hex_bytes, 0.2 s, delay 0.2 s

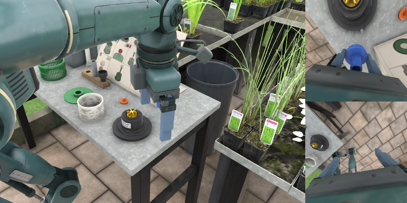R 12 333 416, 0 100 0, 33 0 -94, 110. L 59 550 767, 1 100 0, -16 0 99, 59. Base. Camera 1409, 1 58 81, 100 -2 0

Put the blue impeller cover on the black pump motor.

800800800800800800000A147A876D7FF8046447E5800800800
